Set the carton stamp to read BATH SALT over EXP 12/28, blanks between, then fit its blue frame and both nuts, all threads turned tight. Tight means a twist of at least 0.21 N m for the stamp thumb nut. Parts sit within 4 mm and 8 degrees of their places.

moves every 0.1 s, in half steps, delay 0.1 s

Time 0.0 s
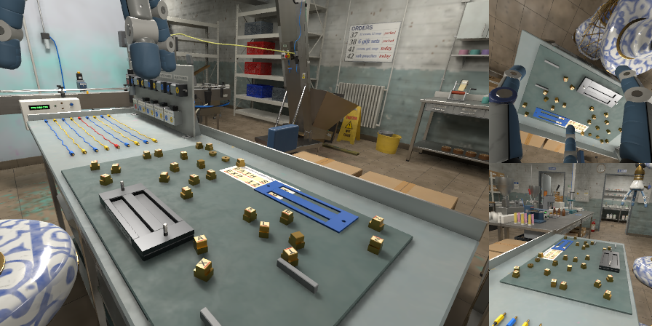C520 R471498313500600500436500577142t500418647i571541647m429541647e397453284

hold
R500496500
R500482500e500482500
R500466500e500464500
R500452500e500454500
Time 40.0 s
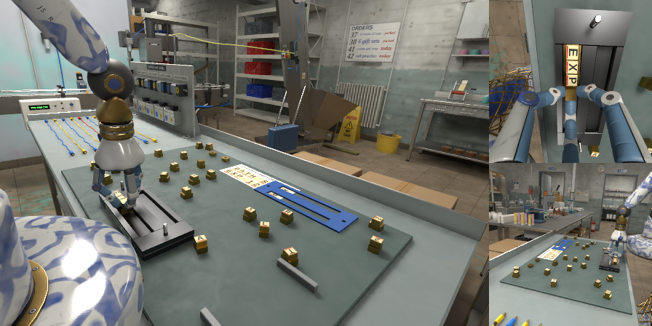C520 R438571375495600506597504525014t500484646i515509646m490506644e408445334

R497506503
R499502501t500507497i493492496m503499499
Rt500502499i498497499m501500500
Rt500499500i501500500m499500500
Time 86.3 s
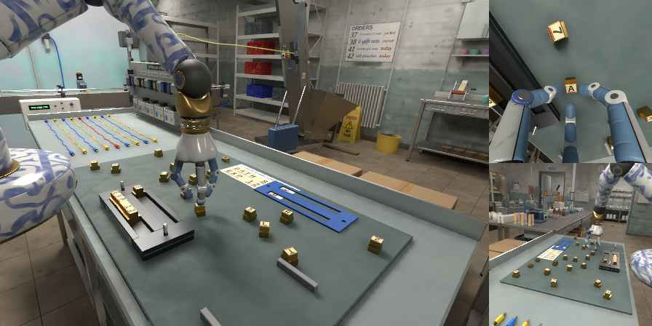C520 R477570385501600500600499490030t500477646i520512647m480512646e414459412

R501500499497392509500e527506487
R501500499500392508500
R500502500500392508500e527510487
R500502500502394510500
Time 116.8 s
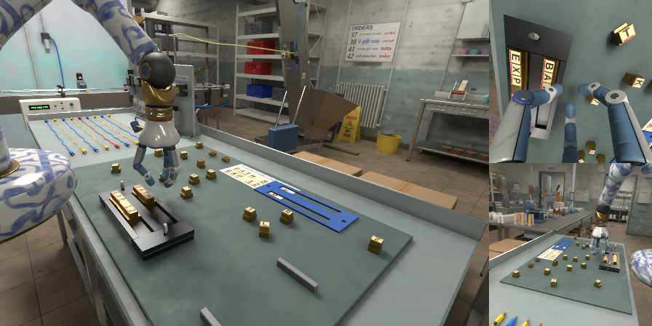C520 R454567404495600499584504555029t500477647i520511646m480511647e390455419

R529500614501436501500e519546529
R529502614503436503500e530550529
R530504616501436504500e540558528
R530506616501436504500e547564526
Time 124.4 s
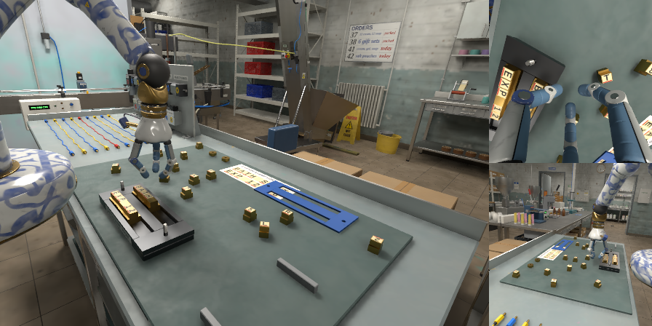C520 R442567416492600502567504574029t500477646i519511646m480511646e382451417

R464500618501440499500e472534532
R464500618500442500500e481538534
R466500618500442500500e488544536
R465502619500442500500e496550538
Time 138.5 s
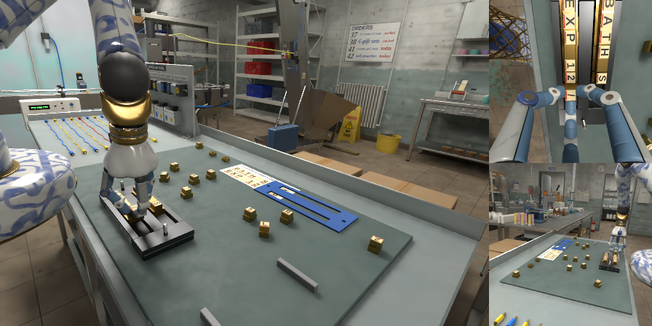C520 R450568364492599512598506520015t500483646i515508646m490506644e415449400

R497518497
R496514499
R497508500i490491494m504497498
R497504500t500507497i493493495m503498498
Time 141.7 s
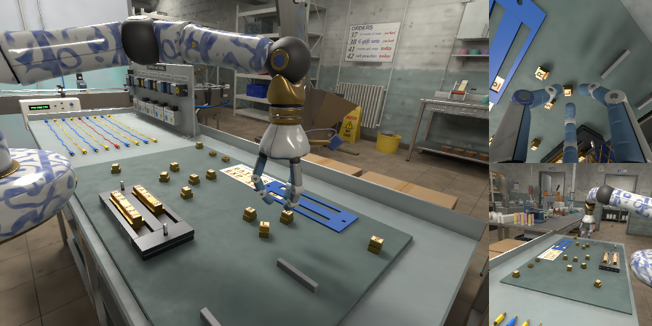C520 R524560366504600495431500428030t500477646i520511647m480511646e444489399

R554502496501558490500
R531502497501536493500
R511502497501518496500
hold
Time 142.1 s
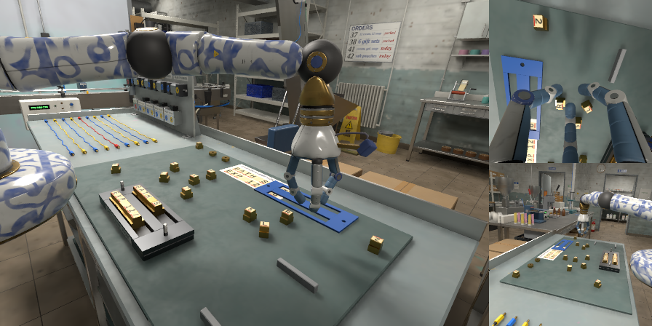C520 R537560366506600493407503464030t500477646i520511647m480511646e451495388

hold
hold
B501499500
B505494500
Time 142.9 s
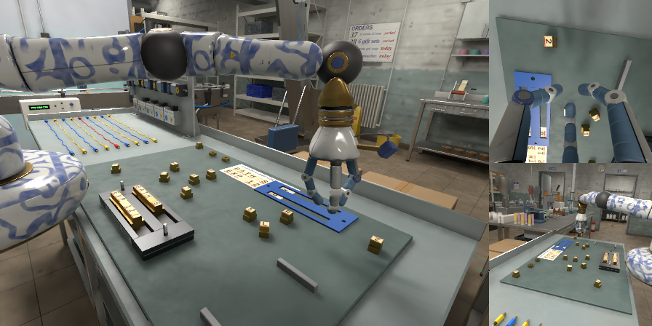C520 R551560364507599493406505467030t500477646i520511647m480511646e464495386

B530463500
B525469500
B517479500
B508490500
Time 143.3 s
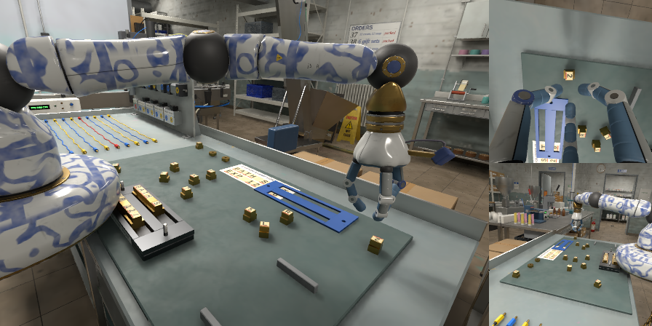C520 R568561360507600493406504467030t500477646i520511647m480511646e481495382

hold
hold
hold
hold
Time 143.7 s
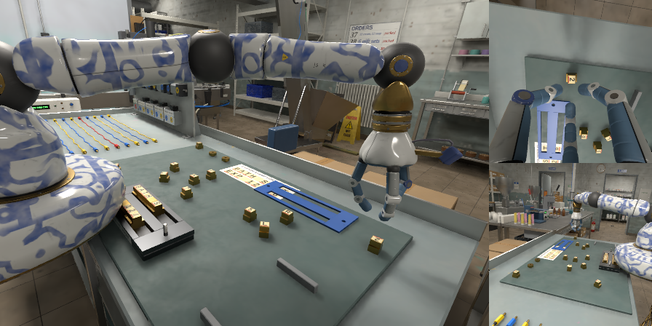C520 R568560360507599493406504467030t500477646i520511647m480511646e481495382

hold
hold
R494506497
R494516494
R494530494
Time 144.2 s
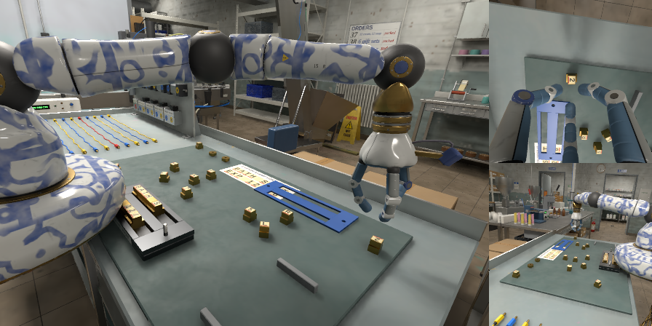C520 R568562360507599493406504467030t500477646i520511647m480511646e481496382

R496540493
R494548494
R494552494500500497500
R493544496
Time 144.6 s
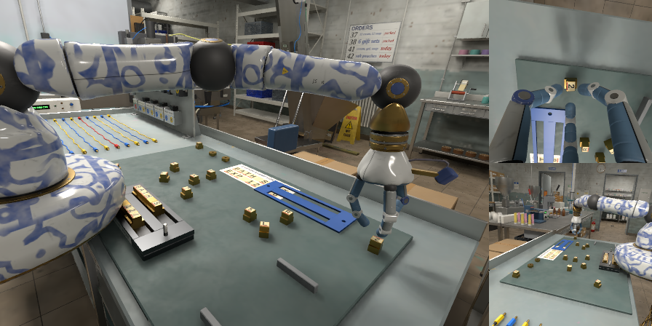C520 R568570359507600493406504467030t500477646i520511647m480511646e482499382

R494532497t500502500i498499500m502499500
R494520497t500505500i496498500m504498500
R496512499i496498500
Rt500505500i496498500m504498500
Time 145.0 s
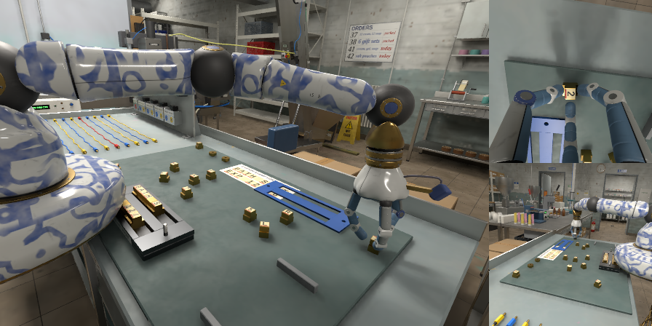C520 R568576359508599493406505467023t500481647i517510647m483510646e482502383

Rt500504500i495498500m504498500
R494500497t500499500i500500499m504498500
Rt500503498i496497497m503498498
Rt500507496i492495495m506497496
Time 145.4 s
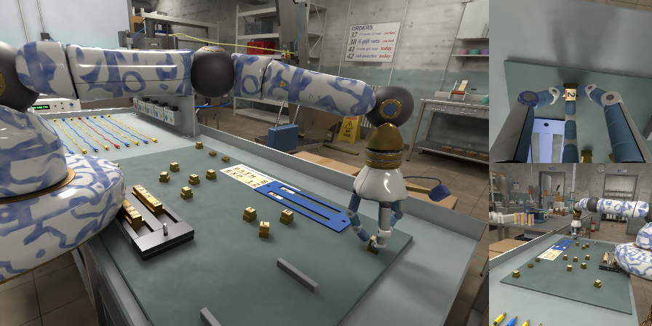C520 R568576359508599493406505467018t500482647i516510646m487508646e482502383

Rt500509496i489493495m508495495
R494490497
R494476497i491492495m505497497
R490452496500496500500t500505498i495494497m502500499
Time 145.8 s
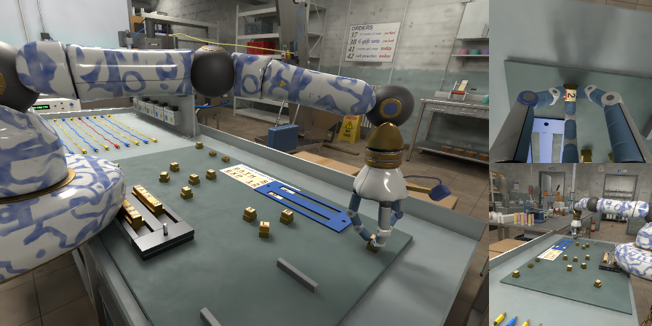C520 R568574359508599493406505467014t500484646i514510646m489506644e482501383

R483424495500488503500e501480490
R466416489500470503500t500506498i494493497m503499499e493468507
R443434484499446507500t500507497i493492496m504498498e483468523
R421458478497424509500t500508497i492491495m505497497
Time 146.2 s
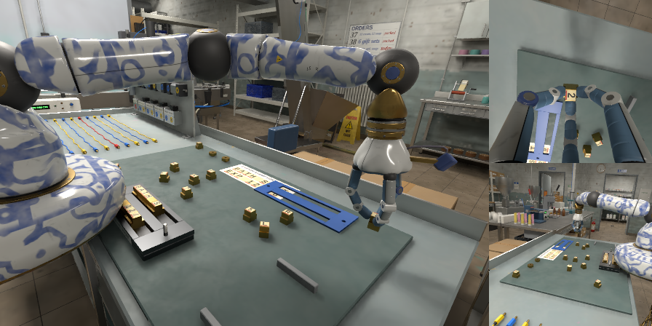C520 R562560358507600495415503447015t500484646i514509646m489506644e478492388

R405482474499406510500
R395496470500396511500e469468534
R392502470500392511500m504498498
R392502470500390508500
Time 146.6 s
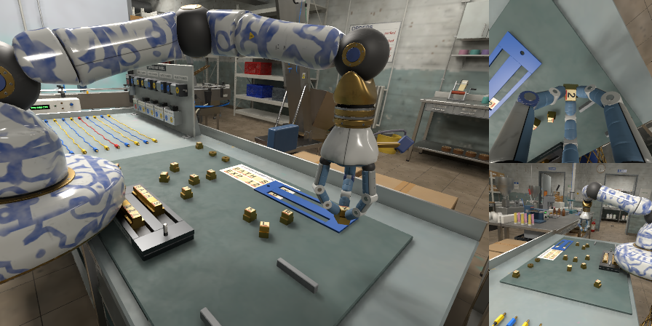C520 R542557352504600499469500405014t500484646i514509646m490506644e470481396

R391502469502390510500e470458513
R391502469503392508500e475460506
R394502469504392507500e473456499
R391502469506390506500e473450490
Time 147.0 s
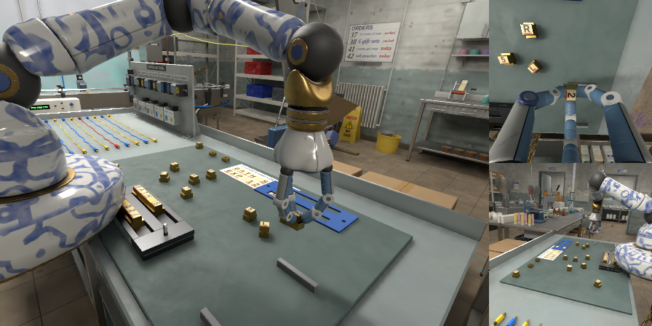C520 R520557347500600503545502411014t500484646i514509646m490506644e462468397

R391502469506390506500e474448483
R394502469507392504500t500508496i492490494e474448478
R394502469509392503500e474448469
R398502470510396501500e474450466
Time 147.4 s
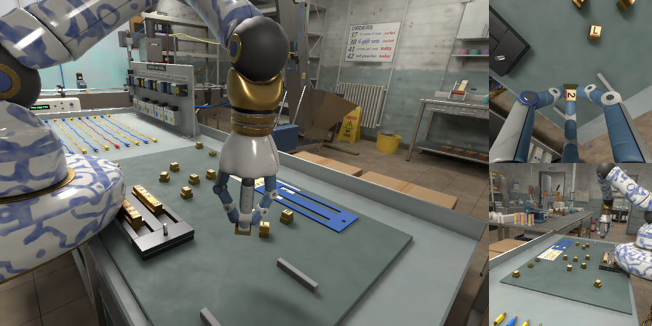C520 R500557341496600506591506458014t500484646i515509646m490506644e457457393

R408502474508408500500e477456466
R429502478508426500500e484470473
R452500484506450500500
R472500489503472500500
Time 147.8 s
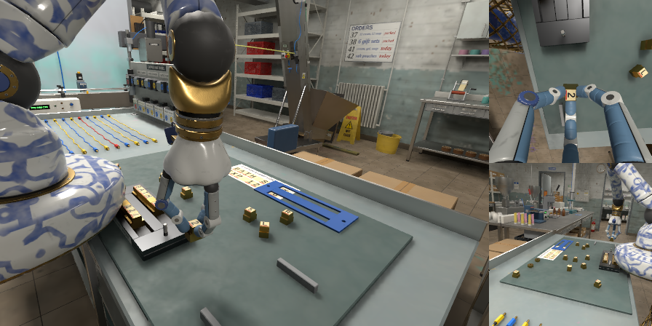C520 R483557337493599510598505521014t500484646i515509646m490506644e450444381

hold
hold
R499502499499500501500
hold
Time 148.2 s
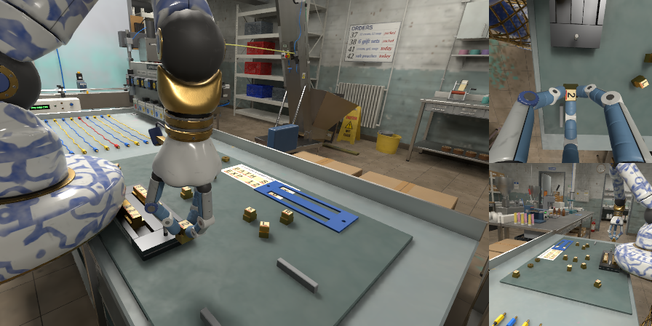C520 R481557336492599509597506525014t500484646i515509646m490506644e449443381

hold
Ri492490495m503498499
hold
R497502497
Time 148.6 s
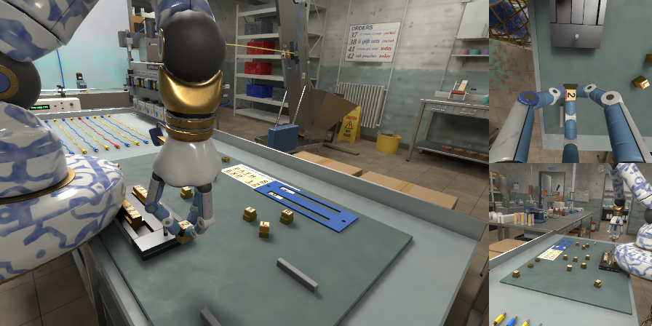C520 R481557336492599509597506525014t500484646i515509646m490506644e449443381

hold
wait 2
B499503500
B498510500
R497500497 B497521500
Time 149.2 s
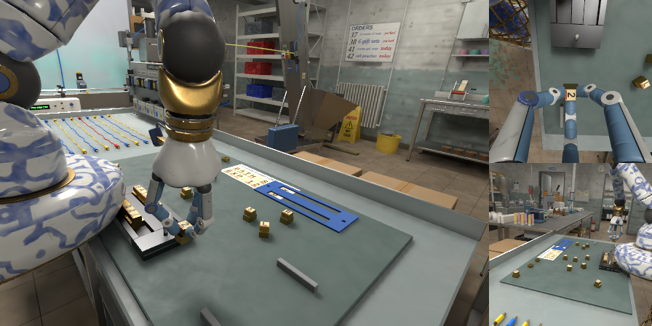C520 R481558337492599509597506525014t500484646i515508646m490506644e448443382

R496500499 B495531500
B494539500
B493544500
B493546500
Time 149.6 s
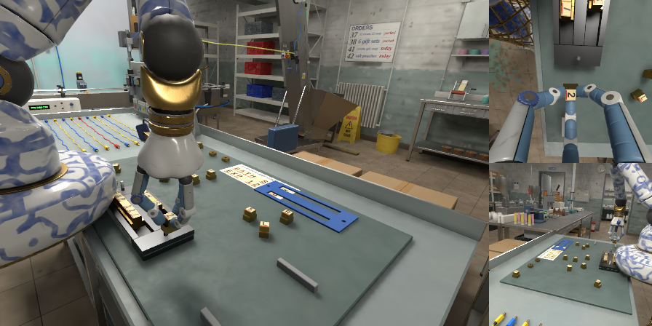C520 R470558345492599509597506525014t500484646i515508646m490506644e437443392

B492545500
B493540500
B495533500
B497523500
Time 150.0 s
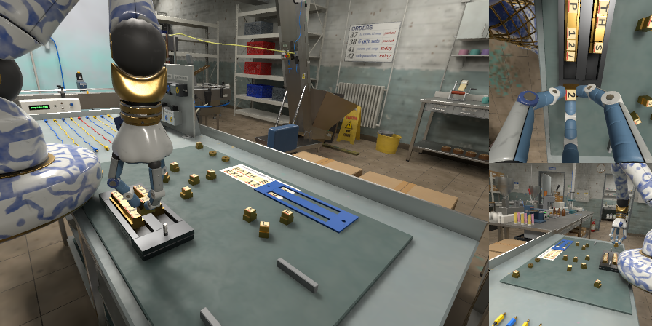C520 R456557357492599509597506525014t500484646i515508646m490506644e423443403

B498513500
hold
Rm502498499
hold
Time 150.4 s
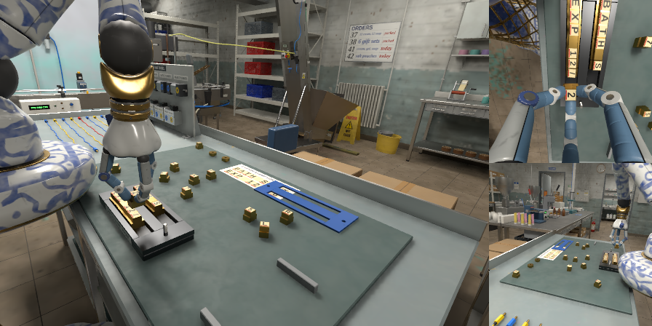C520 R453558360492599509597506525014t500484646i515508646m490506644e421443405

hold
R497502500
R499510499500502500500
R499522499
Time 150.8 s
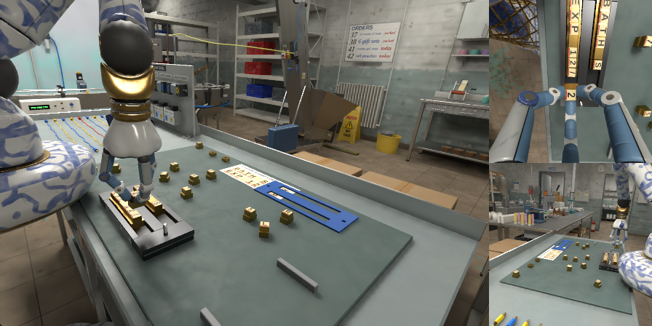C520 R453558361492599509597506525014t500484646i515508646m490506644e421444405

R500538497501504501500
R501548499501504501500
R500544500
R497534500
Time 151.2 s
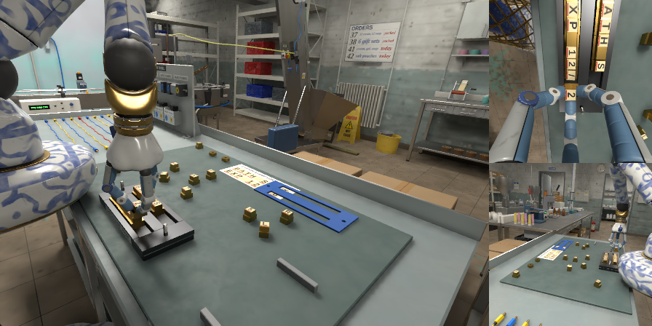C520 R453566361491599510597507523014t500484646i515508646m490506644e428448404

R496526499
R496522499e517526517
R497518497e514524517
R496514499e510520515
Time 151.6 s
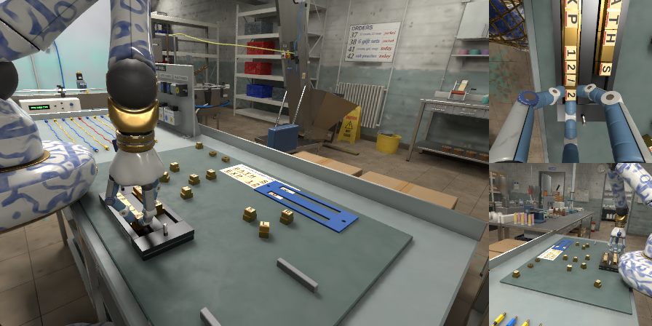C520 R453571361491599510597507523014t500484646i515508646m490506644e431451404

R496508499e507514515
R496504501t500506497i494493496m501498499e503512517
R497502500t500502499i498497499m500499500e503510517
R499500499t500499500i501500500m500501500e502512516
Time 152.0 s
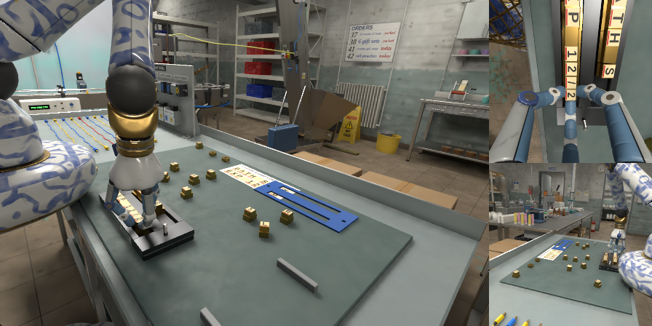C520 R453572361491599510597506523015t500483646i515508646m489506644e431451404

Rt500499500i502501500m499501500e503512514
Rt500498500i502501500m498501500
Rt500498500i502501500m497501500
Rt500497500i503501500m497502500
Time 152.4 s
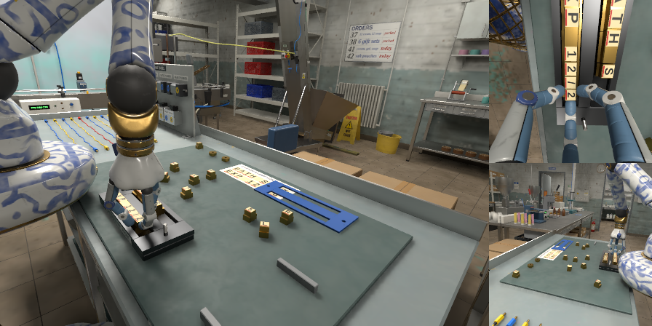C520 R453572361491599510597506523019t500481646i517510646m488507645e431451404

Ri502501500
R497498497t500498500m496502501
R497488497i501501500m496502501
R499476499t500499500m496502501
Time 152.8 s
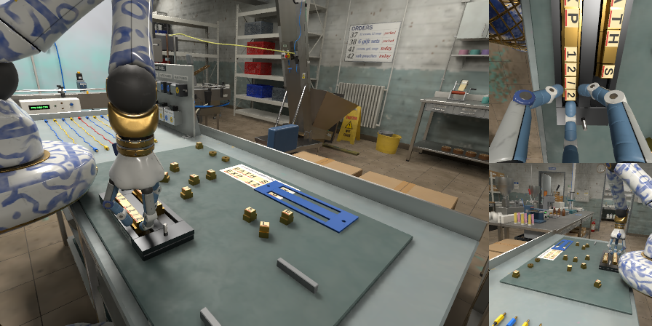C520 R453572361491599510597506523025t500478646i519511646m484509645e430450404

R502476513500492497500m497502501
R505484530501480496500
R505494561501464496500e467496543
R504500588501448493500e455496552
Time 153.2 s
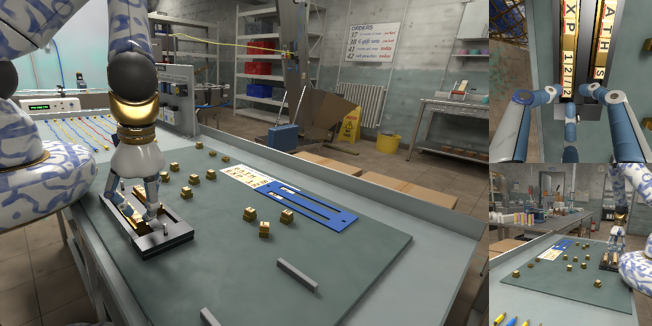C520 R454567366492599509595504532029t500477646i520511646m481511646e424446407

R499502610500434492500e441490555
R493500622501426490500e436490549
R493500627501422490500
R495500629500422492500
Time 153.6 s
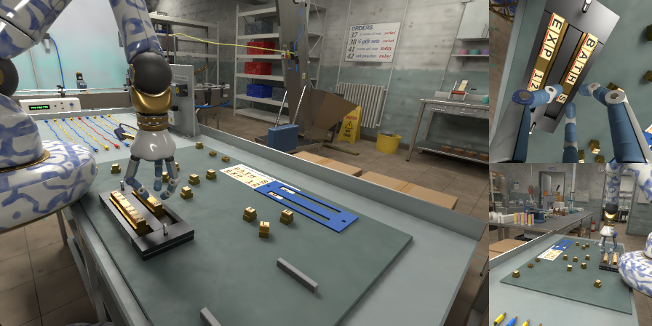C520 R453567389494600506569499572029t500477646i520511646m481511646e409441414

R499500627500424492500
R500500629501424493500e468522550
R500500629500424494500
R500502629497424494500
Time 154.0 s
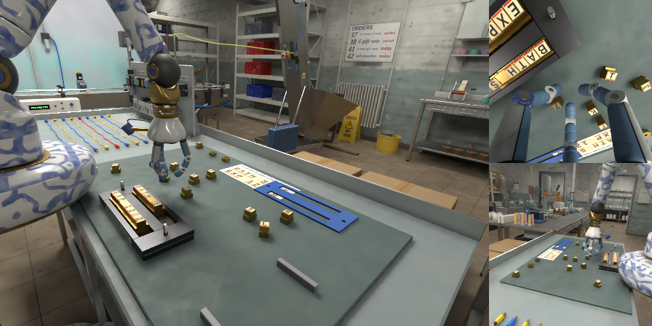C520 R453567417497600503520498598029t500477646i520512646m481511646e399442421

R500500629497422494500
R500500629499422496500e491544555
R500500629499422496500e495548557
R500502629499422496500e502554555
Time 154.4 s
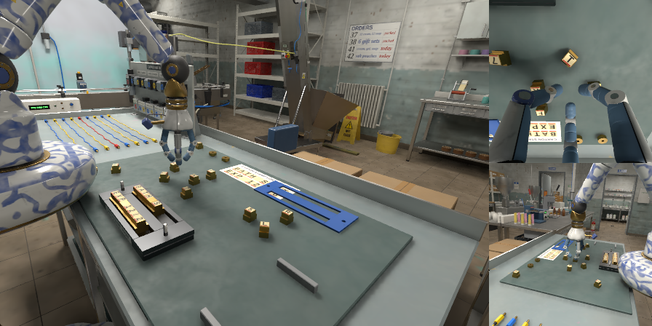C520 R453567444499600499465500593029t500477646i520512646m481511646e394447430

R500500629497424497500
R500500629494424497500
R502502627494424497500
R502504627496424499500
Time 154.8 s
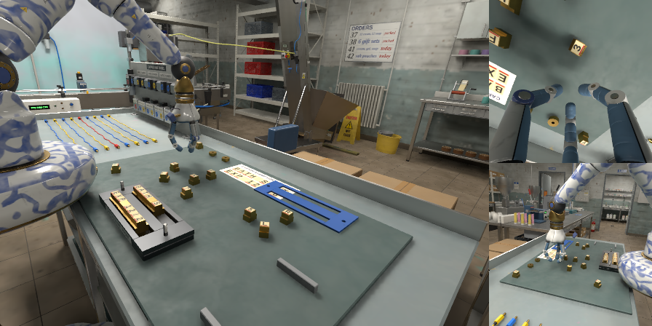C520 R453567471502600496420505560029t500477646i520512646m481511646e393456438

R500506626496424499500e535592553
R500510623494424500500e540608553
R499512613494430500500
R500512595494440500500
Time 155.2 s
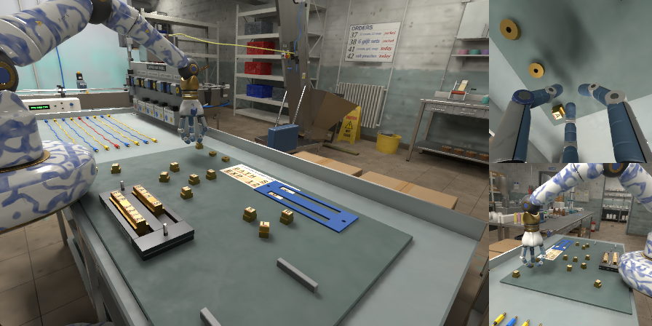C520 R453568498505600493401506509029t500477646i520512646m481511646e398472447

R499508564497458500500
R499506535499474501500
R499502513501488501500
hold
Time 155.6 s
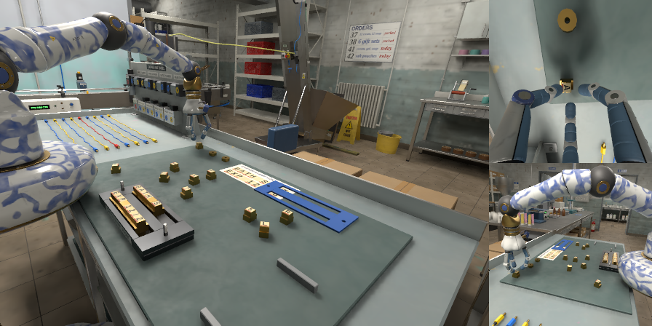C520 R454570511506599491402505481029t500477646i520512646m481511646e402482450

R497500494501500499500
hold
R498502493
R503510491
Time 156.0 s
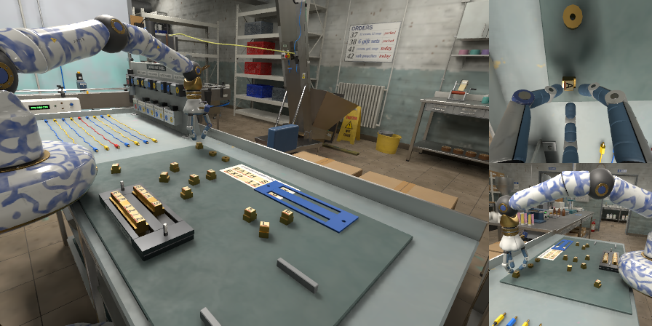C520 R454570511507599492402505481029t500477646i520512646m481511646e402482450

R504518490500502500500
R501526490
R498526493501502499500t500502500i498499500m501499500
R497518494t500505500i496498500m503498500
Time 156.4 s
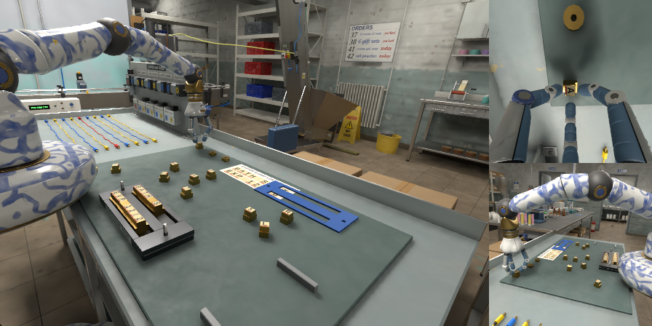C520 R455574511506599491402505482029t500477646i520512646m481511646e403485450

R496510496
R496506493t500505500i496498500m503498500
Rt500504500i496497500m503498500
Rt500499500i500499500m503498501
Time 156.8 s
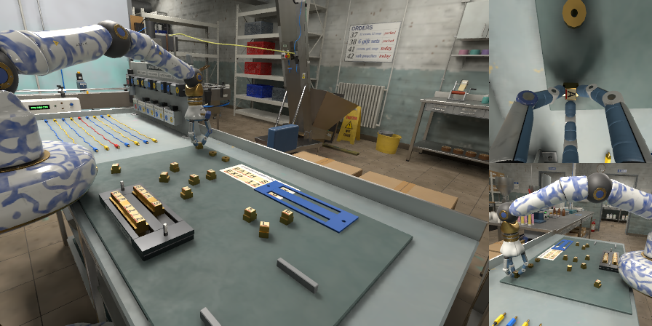C520 R455576511507599492402505482021t500482647i516510647m484509646e403485450

Rt500502499i499499499m501500500
R496498493t500506498i495496497m504498498
R496484493t500509496i491494495m507496495
R496466493500502500500t500510496i489493494m508495495
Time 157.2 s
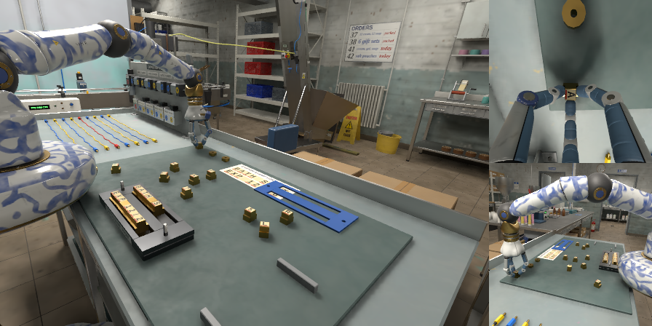C520 R455575511507599492402505482017t500484647i515510646m487507645e403484450

R497446483503508500500t500508496i490492494
R500440466503518500500i490491495m505497498
R501456439504536499500m505498498e496464487
R502482412507554498500
